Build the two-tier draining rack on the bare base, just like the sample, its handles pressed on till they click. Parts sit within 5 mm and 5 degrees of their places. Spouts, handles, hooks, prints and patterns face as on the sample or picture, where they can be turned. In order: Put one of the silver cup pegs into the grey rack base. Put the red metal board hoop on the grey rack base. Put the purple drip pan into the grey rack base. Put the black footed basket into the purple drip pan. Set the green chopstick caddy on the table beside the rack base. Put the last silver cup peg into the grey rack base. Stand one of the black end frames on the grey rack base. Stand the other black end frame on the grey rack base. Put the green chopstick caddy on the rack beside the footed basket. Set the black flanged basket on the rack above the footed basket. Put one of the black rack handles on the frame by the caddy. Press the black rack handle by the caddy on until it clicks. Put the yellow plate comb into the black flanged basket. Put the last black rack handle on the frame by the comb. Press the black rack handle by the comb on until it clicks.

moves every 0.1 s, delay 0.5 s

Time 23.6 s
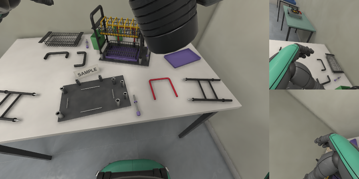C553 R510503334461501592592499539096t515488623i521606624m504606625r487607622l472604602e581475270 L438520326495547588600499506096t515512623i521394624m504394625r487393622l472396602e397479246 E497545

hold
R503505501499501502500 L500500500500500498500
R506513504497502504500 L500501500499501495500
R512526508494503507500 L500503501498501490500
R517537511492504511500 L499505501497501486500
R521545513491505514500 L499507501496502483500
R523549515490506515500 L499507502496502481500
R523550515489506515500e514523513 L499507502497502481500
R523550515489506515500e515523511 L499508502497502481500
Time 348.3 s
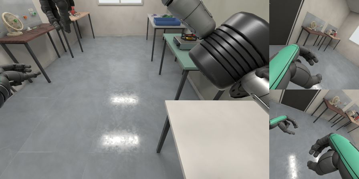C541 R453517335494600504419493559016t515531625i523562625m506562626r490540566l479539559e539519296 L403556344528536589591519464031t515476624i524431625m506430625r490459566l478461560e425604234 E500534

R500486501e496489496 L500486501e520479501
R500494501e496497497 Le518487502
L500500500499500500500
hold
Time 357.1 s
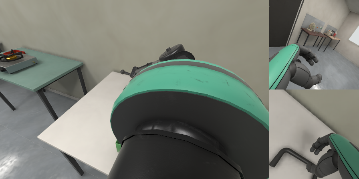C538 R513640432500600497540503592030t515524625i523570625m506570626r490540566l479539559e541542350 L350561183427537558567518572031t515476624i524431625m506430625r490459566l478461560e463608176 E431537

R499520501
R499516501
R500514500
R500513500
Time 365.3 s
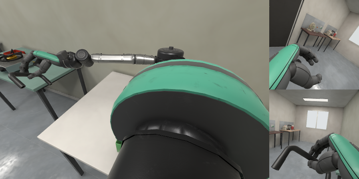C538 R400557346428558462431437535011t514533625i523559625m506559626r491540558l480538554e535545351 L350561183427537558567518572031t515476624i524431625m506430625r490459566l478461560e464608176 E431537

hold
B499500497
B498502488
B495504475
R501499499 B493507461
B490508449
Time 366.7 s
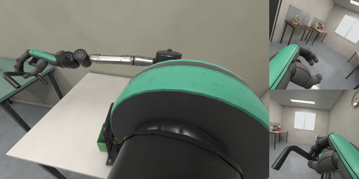C538 R399557345428558462431436534011t514533625i523559625m506559626r491540558l480538554e534546351 L350561182427537558567518572031t515476624i524431625m506430625r490459566l478461560e463608175 E431537

B489510438
B490508448
B492506460
B495504472
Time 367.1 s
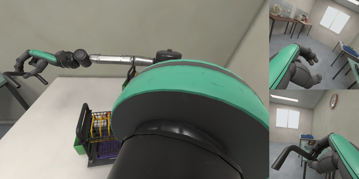C538 R399557345428558462431436534011t514533625i523559625m506559626r491540558l480538554e534546351 L350561183427537558567518572031t515476624i524431625m506430625r490459566l478461560e463608176 E431537

B498502486
B499500492
B500497486
B501495472
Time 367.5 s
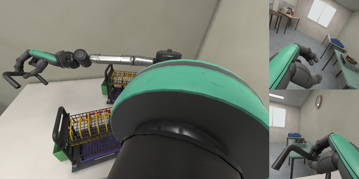C538 R399557345428558462431436534011t514533625i523559625m506559626r491540558l480538554e534546351 L350561183427537558567518572031t515476624i524431625m506430625r490459566l478461560e463608176 E431537

B501493458
B500490446
B500488436
B501487428
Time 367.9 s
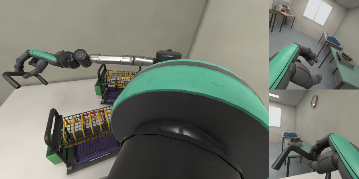C538 R399557345428558462431436534011t514533625i523559625m506559626r491540558l480538554e535546351 L350561183427537558567518572031t515476624i524431625m506430625r490459566l478461560e464608176 E431537

B501486422
B501485419
B500486418
B500486420
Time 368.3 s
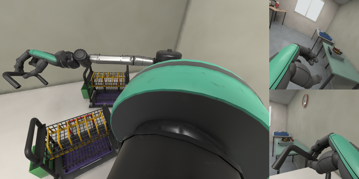C538 R399557345428558462431436534011t514533625i523559625m506559626r491540558l480538554e532546351 L350561183427537558567518572031t515476624i524431625m506430625r490459566l478461560e465608174 E431537

B501487424
B501487431
B501489439
B500491449
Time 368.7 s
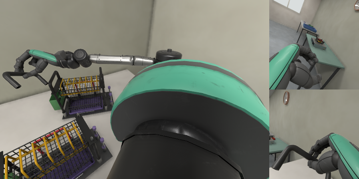C538 R399557345428558462431436534011t514533625i523559625m506559626r491540558l480538554e531546351 L350561182427537558567518572031t515476624i524431625m506430625r490459566l478461560e465608174 E431537

B501494461
B500495475
B500498489
hold
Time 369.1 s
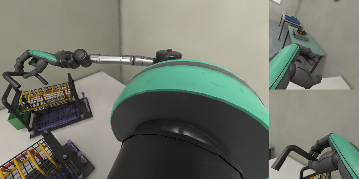C538 R399557345428558462431436534011t514533625i523559625m506559626r491540558l480538554e535546351 L350561182427537558567518572031t515476624i524431625m506430625r490459566l478461560e464608175 E431537

hold
hold
hold
hold
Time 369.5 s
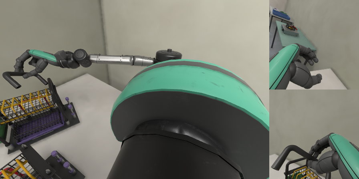C538 R399557345428558462431436534011t514533625i523559625m506559626r491540558l480538554e534546351 L350561182427537558567518572031t515476624i524431625m506430625r490459566l478461560e463608175 E431537

E501500
E514501
E539505
E572509
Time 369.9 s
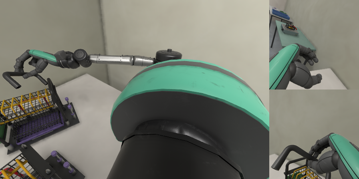C538 R399557345428558462431436534011t514533625i523559625m506559626r491540558l480538554e535546351 L350561183427537558567518572031t515476624i524431625m506430625r490459566l478461560e464608176 E431537

E606513
E633517
E651519
E656520
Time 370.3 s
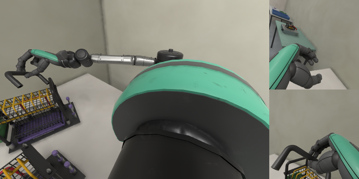C539 R404557350426558465433436537011t514533625i523559625m506559626r491540558l480538554e540546349 L348561189430537561570518569031t515476624i524431625m506430625r490459566l478461560e461608177 E434538

E648518
E629516
E599512
E562508
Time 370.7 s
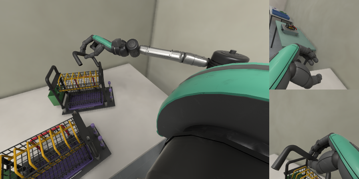C543 R471555381418558503457436564011t514533625i523559625m506559626r491540558l480538554e591544318 L347559264466537586594518529031t515476624i524431625m506430625r490459566l478461560e442606202 E461541

hold
hold
hold
hold
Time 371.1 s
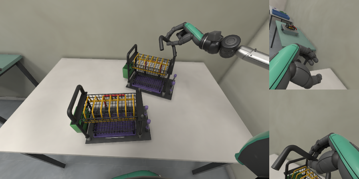C548 R550553376431558543494436577011t514533625i523559625m506559626r491540558l480538554e623543262 L385558336513537592596518479031t515476624i524431625m506430625r490459566l478461560e436604235 E491545

hold
hold
R490499498503498500500
R479500495506496501500
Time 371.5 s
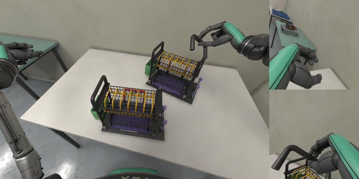C549 R572553366438558554507436577011t514533625i523559625m506559626r491540558l480538554e627542242 L403557353528537589591518464031t515476624i524431625m506430625r490459566l478461560e437604245 E500546

R466501490510493502500
R461501486513491503500
R461502480515489504500
R466503475516488505500
R472506471516488506500
R476508470515488506500
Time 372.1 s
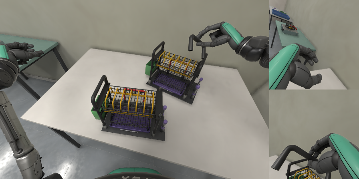C549 R568553365437555554505433574011t514533625i523559625m506559626r491540558l480538554e626546242 L403557353528537589591518464031t515476624i524431625m506430625r490459566l478461560e437604245 E500546

R479510470515488506500
R481511470515487505500e457537488
R483513470515487505500e462528489
R484514470515487505500e468521492
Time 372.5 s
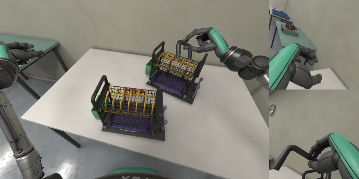C549 R553554358427542554499420560011t514533625i523559625m506559626r491540558l480538554e616570241 L403557353528537589591518464031t515476624i524431625m506430625r490459566l478461560e437604245 E500546

R485515470515486505500e471516494
R485515471515486504500e476512497
R485516471515486504500e481508499
R485518471514486504500
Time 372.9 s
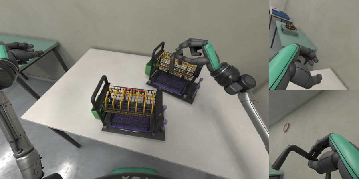C549 R544558344416524548497408539011t514533625i523559625m506559626r491540558l480538554e594594234 L403557353528537589591518464031t515476624i524431625m506430625r490459566l478461560e437604245 E500546

R486519473513486503500
R487521476511488502500
R492521485507492501500
R496520494
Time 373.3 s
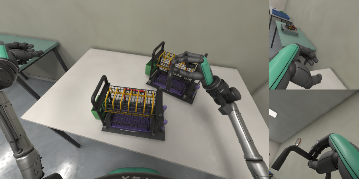C549 R538563334408511539497402521011t514533625i523559625m506559626r491540558l480538554e585599232 L403557353528537589591518464031t515476624i524431625m506430625r490459566l478461560e437604245 E500546

R499512499501498500500
R499505500
hold
hold
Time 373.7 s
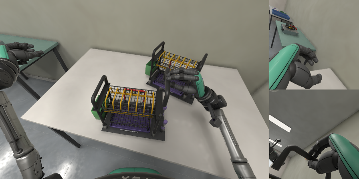C549 R532572321403500523500400501011t514533625i523559625m506559626r491540558l480538554e578602231 L403557353528537589591518464031t515476624i524431625m506430625r490459566l478461560e437604245 E500546

hold
R500503500499500500500
R500506501
R500508501498501500500
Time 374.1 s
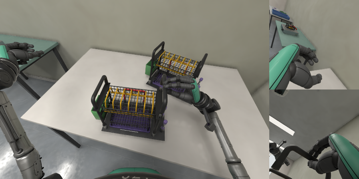C549 R531576320402499521501400499011t514533625i523559625m506559626r491540558l480538554e577602232 L403557353528537589591518464031t515476624i524431625m506430625r490459566l478461560e437604245 E500546

R500507500
R500508500
R500508500
R500508500
R500509500
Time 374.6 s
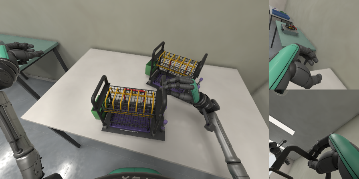C549 R531578321402500521501400500011t514533625i523559625m506559626r491540558l480538554e577602232 L403557353528537589591518464031t515476624i524431625m506430625r490459566l478461560e437604245 E500546

R500512500e501500501
R500513500e501500501
R500509500e501500501
hold
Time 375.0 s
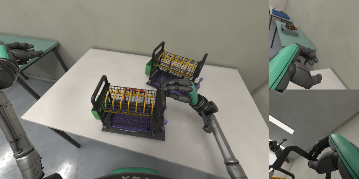C549 R531581321402500522501400501011t514533625i523559625m506559626r491540558l480538554e576602232 L403557353528537589591518464031t515476624i524431625m506430625r490459566l478461560e437604245 E500546

R500501500
hold
hold
R500501500499500500500t501508498i499496499m500496499l499500500
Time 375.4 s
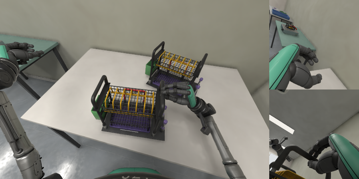C549 R531586321402500522501400501011t514533625i523559625m506559626r491540558l480538554e576602232 L403557353528537589591518464031t515476624i524431625m506430625r490459566l478461560e437604245 E500546

Rt500499500i500499500m500499500l500500501
Ri500501500m500501500l501500500
Rt500498500i500501500m500501500l501500500
Rt500498499i500502499m500502499
Rt500497500i500502500m500502500
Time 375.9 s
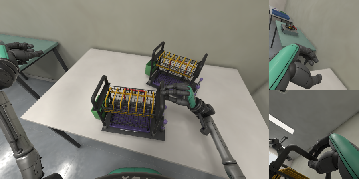C549 R531586321402500522501400501011t515533625i523559625m506559626r491540558l480538554e577602232 L403557353528537589591518464031t515476624i524431625m506430625r490459566l478461560e437604245 E500546

Rt500492500i500509500m500508499r500500502l500500502
Rt500492500i500510500m500509499l500500503
Ri500506499m500506499r499501505
Ri500501500r499500504
